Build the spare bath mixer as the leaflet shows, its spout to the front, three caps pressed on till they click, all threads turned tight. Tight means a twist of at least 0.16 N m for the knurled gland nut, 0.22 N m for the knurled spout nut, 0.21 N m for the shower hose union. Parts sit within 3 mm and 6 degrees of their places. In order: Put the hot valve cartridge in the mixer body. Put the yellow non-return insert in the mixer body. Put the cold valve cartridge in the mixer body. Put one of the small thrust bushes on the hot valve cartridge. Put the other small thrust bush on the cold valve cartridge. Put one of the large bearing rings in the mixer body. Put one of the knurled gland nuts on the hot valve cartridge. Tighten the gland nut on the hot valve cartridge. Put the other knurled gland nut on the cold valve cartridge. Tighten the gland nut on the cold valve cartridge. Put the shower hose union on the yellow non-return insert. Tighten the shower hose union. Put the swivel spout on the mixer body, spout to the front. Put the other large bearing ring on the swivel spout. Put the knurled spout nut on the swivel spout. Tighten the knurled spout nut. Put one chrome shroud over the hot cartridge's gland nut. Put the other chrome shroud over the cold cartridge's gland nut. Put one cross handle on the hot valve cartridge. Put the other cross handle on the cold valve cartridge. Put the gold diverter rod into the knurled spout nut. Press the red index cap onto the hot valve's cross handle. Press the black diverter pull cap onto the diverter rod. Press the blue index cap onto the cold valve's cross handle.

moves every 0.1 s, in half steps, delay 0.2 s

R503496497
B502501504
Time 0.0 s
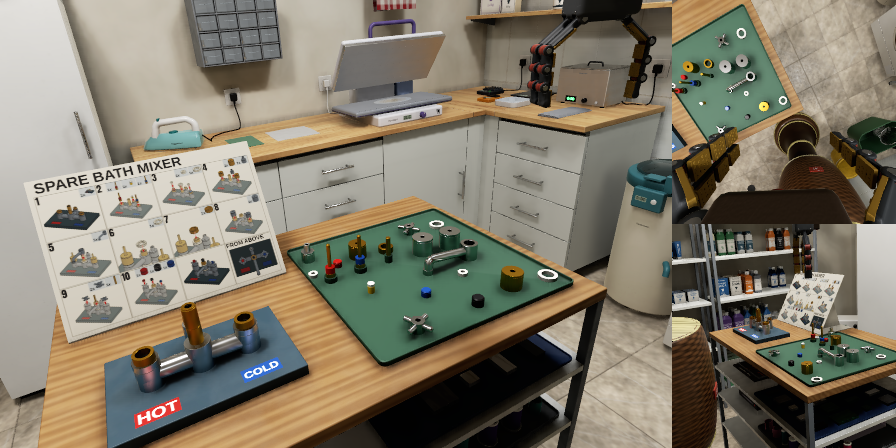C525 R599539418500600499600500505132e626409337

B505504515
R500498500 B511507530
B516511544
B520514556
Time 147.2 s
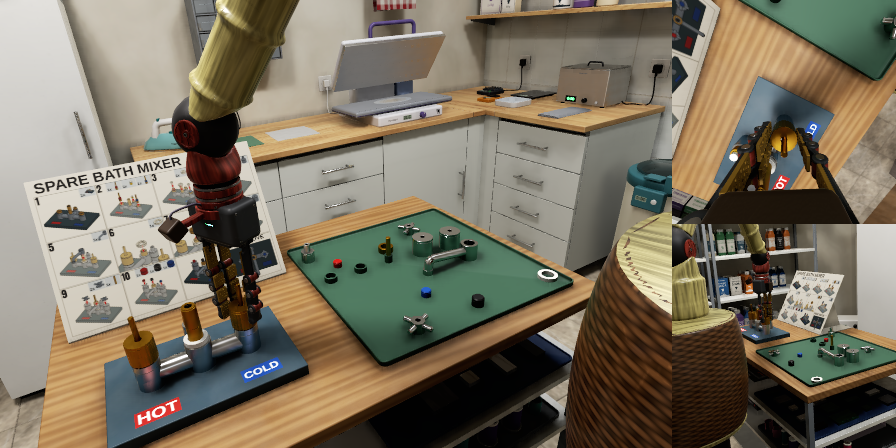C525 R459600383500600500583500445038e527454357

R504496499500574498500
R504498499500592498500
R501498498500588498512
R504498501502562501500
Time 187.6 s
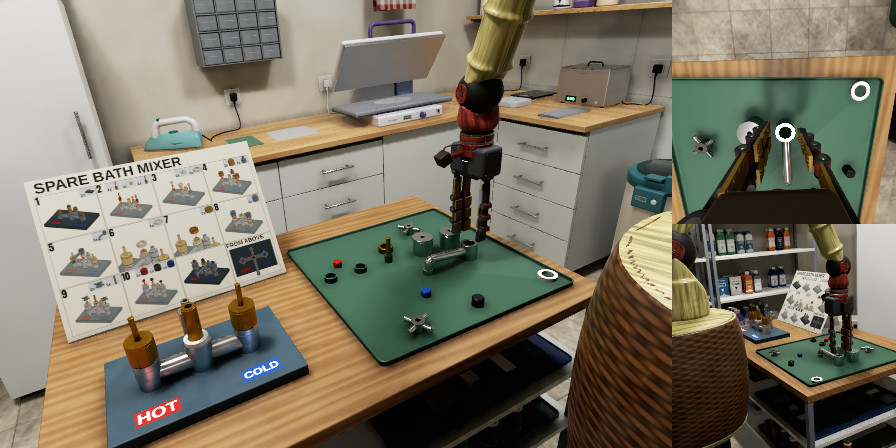C525 R566606449500600499548499412043e583446398

hold
R500496498
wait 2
R500498498
hold
R501500498
R502508493500498500500
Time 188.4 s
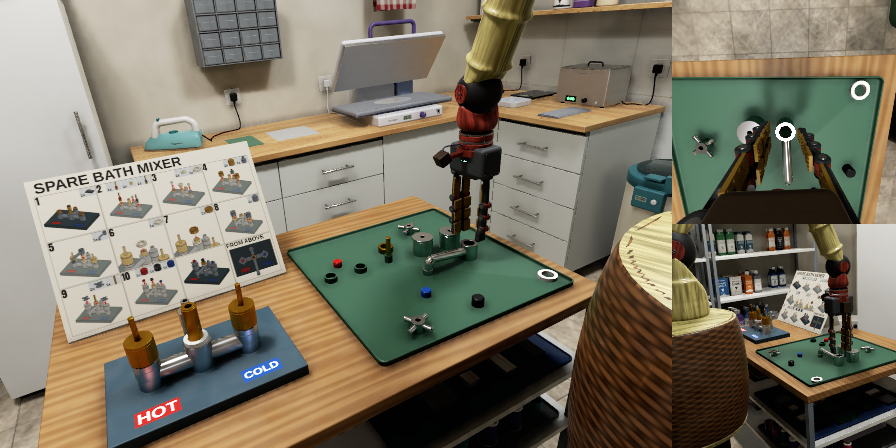C525 R566606449500600499547499412043e583446398

R502520489500496502500
R502532489500496502500
R502538493
R501530496
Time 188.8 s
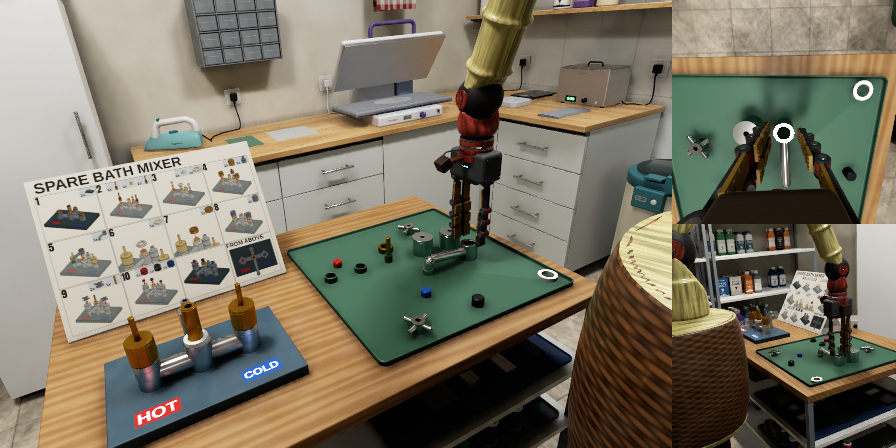C525 R566611448500600499549500413043e583449400

R501520498502500500500
hold
R501500498
hold
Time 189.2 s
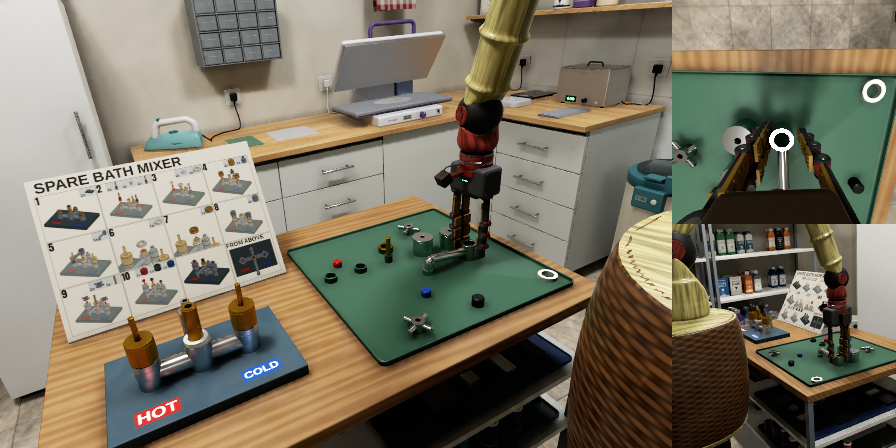C525 R566616447500600500549500413043e582453402

R500496500500500500478
R500498500
hold
hold
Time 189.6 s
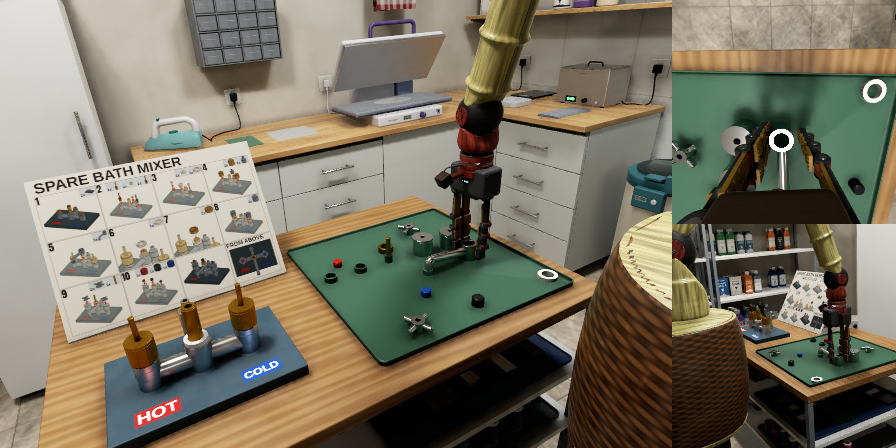C525 R566616447500600500549500413043e582453402

hold
hold
hold
hold
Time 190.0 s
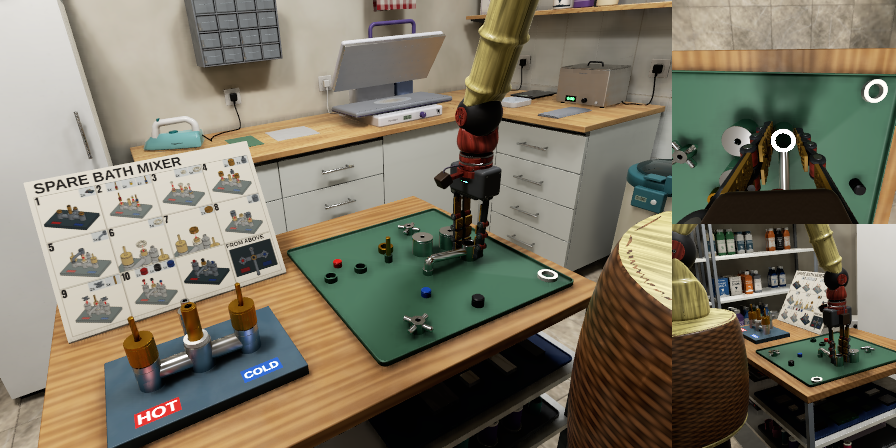C525 R566616447500600500549500413034e582453402

hold
hold
R501484498
R499470496
R488454493500494500500
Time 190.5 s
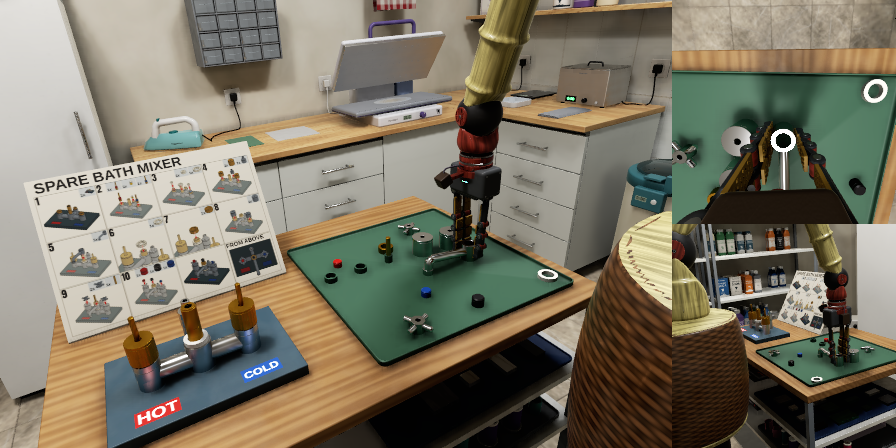C525 R566616447500600500549500413033e582452402

R473448482500490500500
R449448467498482500500
R427452454498474500500
R413458447498468500500
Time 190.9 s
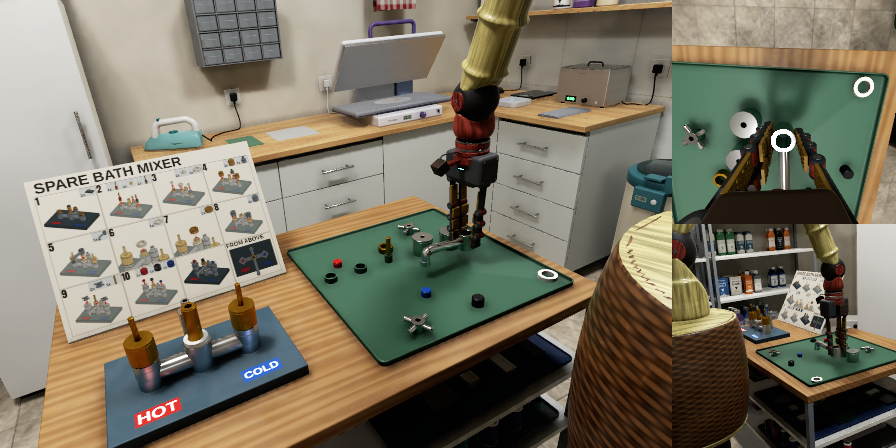C525 R561606444501600500556500417033e580445395

R410464443498466500500
R410470443496466501500
R410470443496466501500
R410470443497468503500
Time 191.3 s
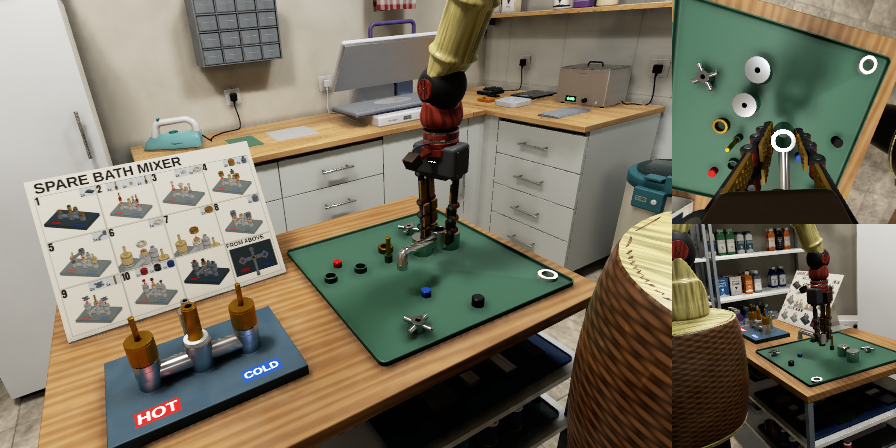C525 R542599433502600500574498433033e570440386

R410470443497468503500
R410472443497466503500
R410472443496466501500
R410472443496466501500
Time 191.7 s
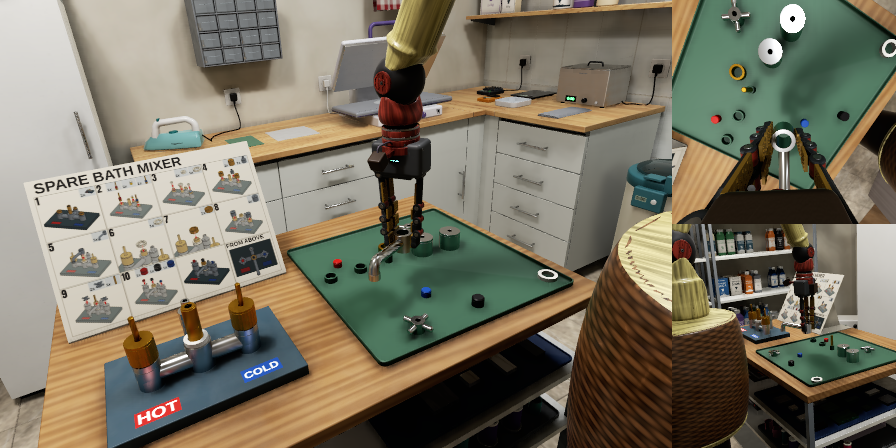C525 R523594422502600499588498452033e562438377

R411470445497466503500
R410470443497466503500
R411470445497468503500
R410470443496468501500
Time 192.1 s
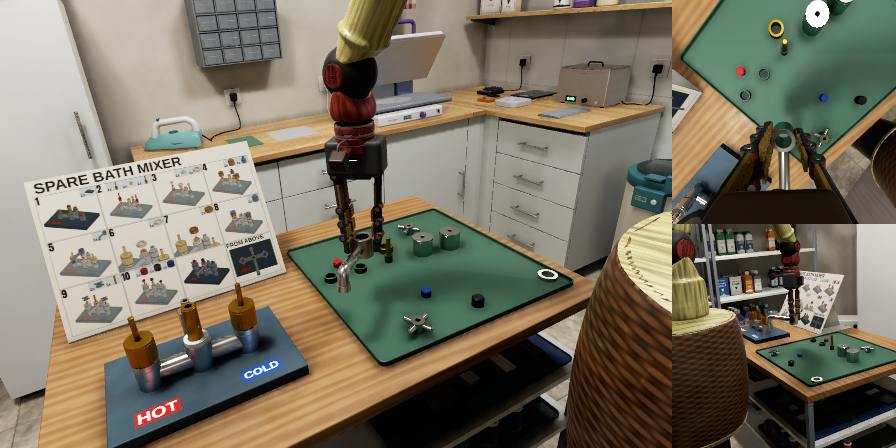C525 R503589410502600498597497475033e554437370

R411472445496466501500
R409470446497466503500
R410470443497466503500
R410470443497466503500
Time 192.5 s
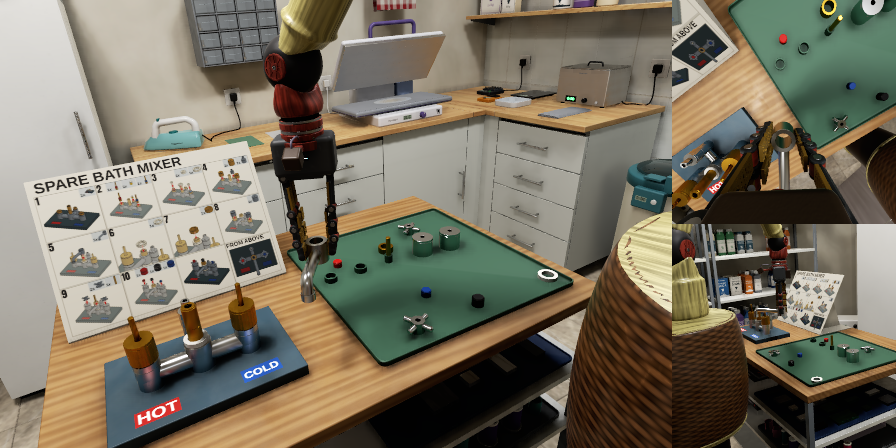C525 R484584399503600498600497499033e546438363

R412470443496466501500
R411470445496468501500
R411474445497468503500
R411482445497466503500
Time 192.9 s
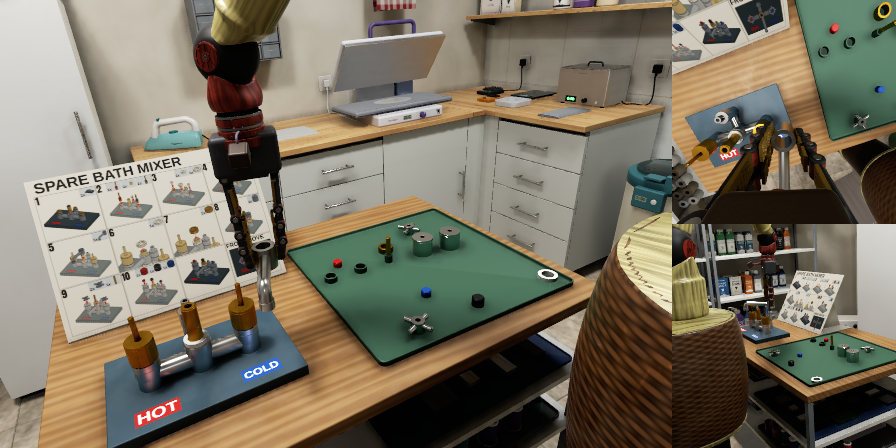C525 R465578387504600497597497523033e537441357

R415490444497466503500
R427506454497472503500
R446522466497480503500
R473528480498488500500
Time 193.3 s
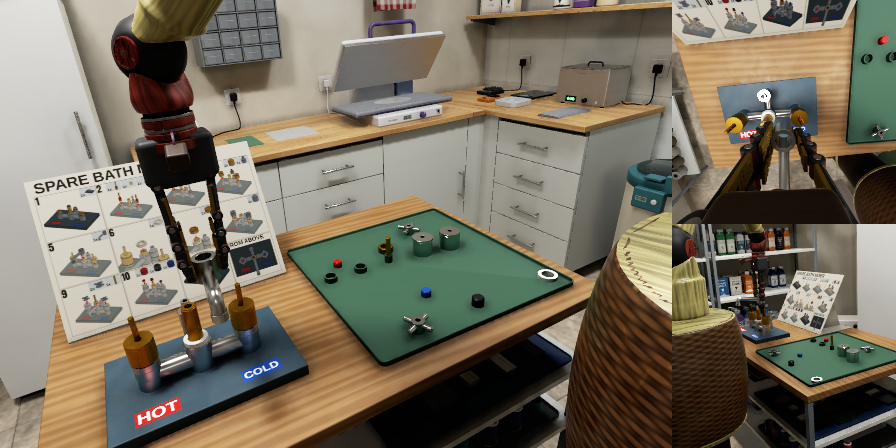C525 R446577377504600496589498545033e527448352

R490524492
R501510498499500502500
R504500499
hold
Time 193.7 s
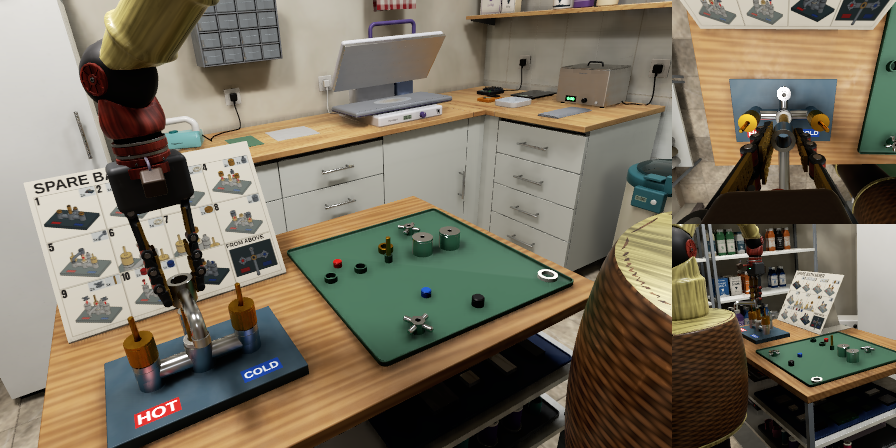C525 R442583374504600495587499550033e523453352

hold
hold
hold
R506494501
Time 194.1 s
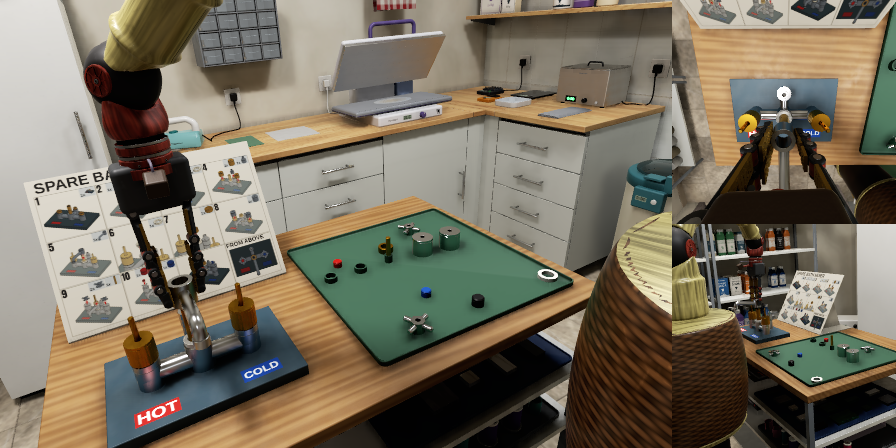C525 R442583374503600495587499550033e523453352

hold
hold
hold
hold
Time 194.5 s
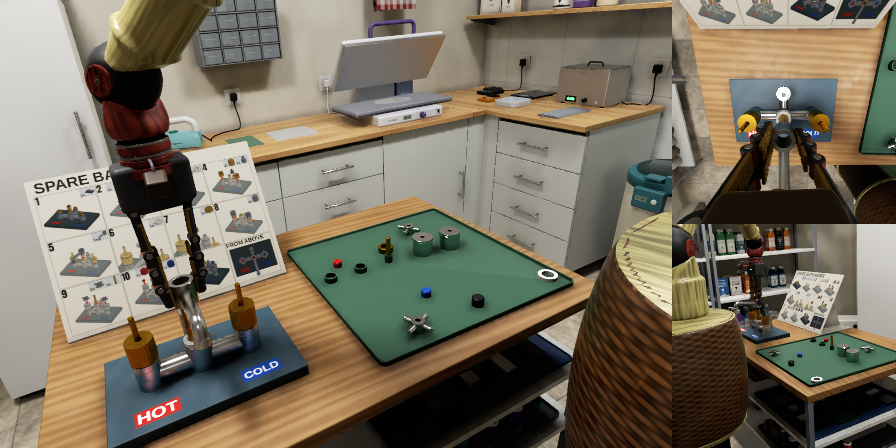C525 R442583374503600495587499550033e524453352

hold
R504496499
R504498499
R502500500
R502500500
R502500500
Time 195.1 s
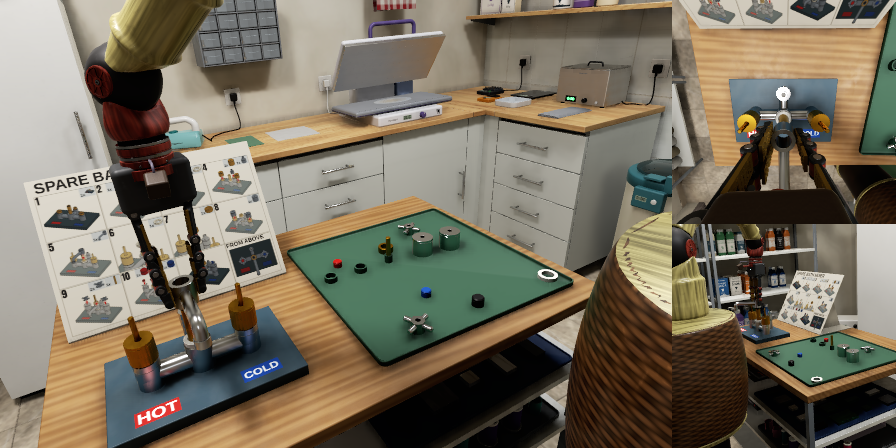C525 R442583374504600495587499550033e523453352

R504502499
R504502499
R504500499
R502498500
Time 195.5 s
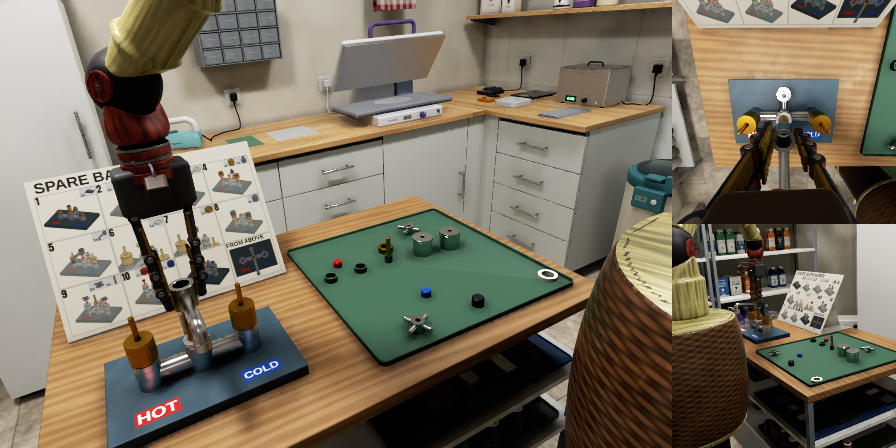C525 R442585374504600495587499550033e523454352

R504500499
R504502499
R504506499
R504506499
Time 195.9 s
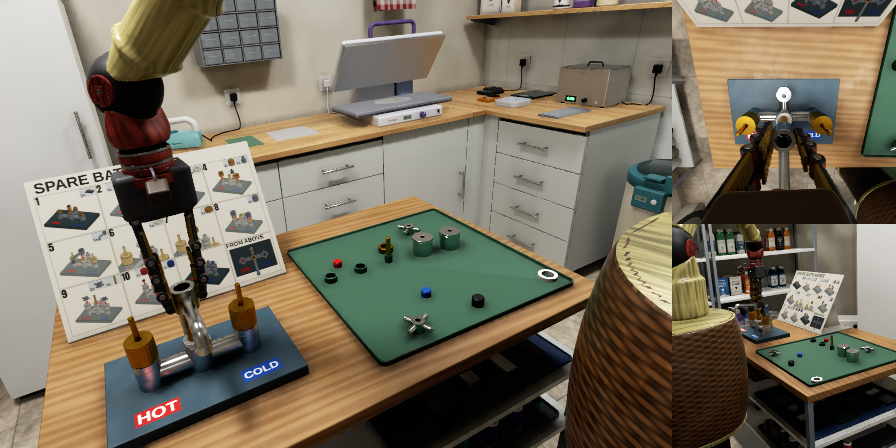C525 R442586374504600495587499550033e522455352

R504506499
R504506499
R504506499
R504506499
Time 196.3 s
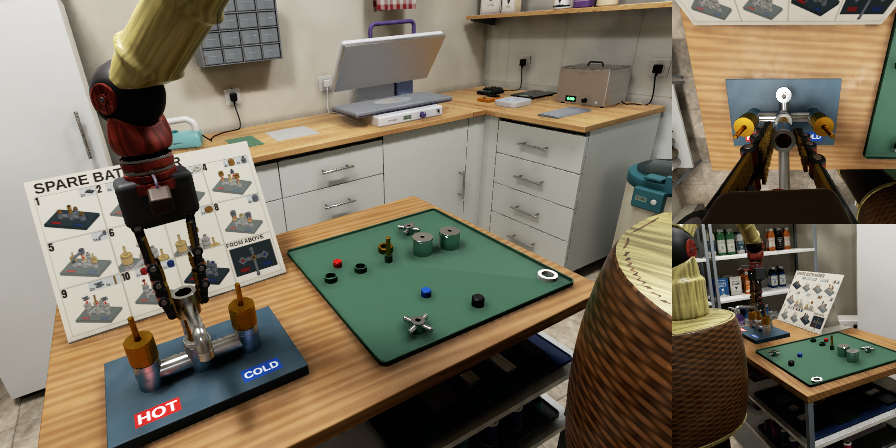C525 R442588374504600495587499550033e522456353

R504506499
R504506499
R502506500
R502506500
